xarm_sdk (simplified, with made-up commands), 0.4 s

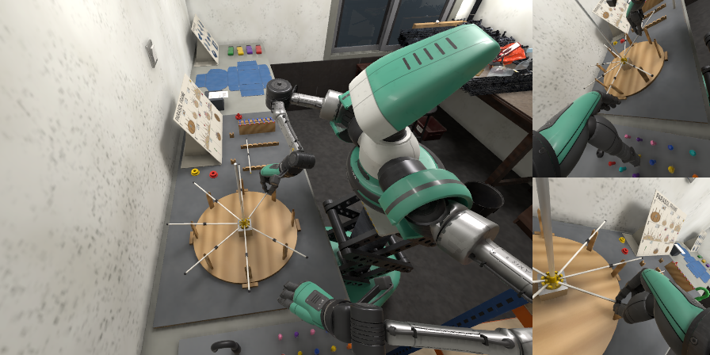R 418 -78 122, 9 5 -99, 66 -75 2, 0, tips 15 37 124, 17 55 126, 7 44 63, -10 42 56, -22 41 51. L 379 349 176, 0 1 -100, -57 82 1, 96, tips 15 12 123, 21 -106 124, 4 -106 125, -12 -107 122, -28 -104 102. Base. Camera 494 516 826, -8 -68 -73, -99 14 -2
right.set_servo_cartesian([417.6, -77.8, 121.6, 178.8, -5.9, 41.4])
right.set_gripper_position(0)
right.move_thumb(14.9, 37.0, 124.3)
right.move_index(17.0, 55.2, 126.0)
right.move_middle(6.8, 44.4, 63.3)
right.move_ring(-9.7, 42.3, 56.4)
right.move_little(-21.9, 41.4, 51.5)
left.set_servo_cartesian([378.7, 349.0, 176.3, 179.7, 0.2, -145.3])
left.set_gripper_position(850)
left.move_thumb(15.1, 12.0, 123.1)
left.move_index(21.1, -105.7, 124.2)
left.move_middle(4.0, -106.2, 125.3)
left.move_ring(-12.5, -106.9, 121.6)
left.move_little(-28.1, -104.4, 102.2)
base.move(0.0, 0.0, 0.0)

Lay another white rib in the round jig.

right.set_servo_cartesian([421.5, -73.8, 108.7, 177.6, -5.3, 39.1])
right.move_thumb(17.9, 46.0, 121.3)
right.move_index(18.1, 46.0, 122.9)
right.move_middle(6.8, 45.4, 62.3)
right.move_ring(-10.7, 43.3, 55.4)
right.move_little(-21.2, 40.6, 52.3)
left.set_servo_cartesian([378.8, 349.2, 176.6, 179.7, 0.2, -145.3])
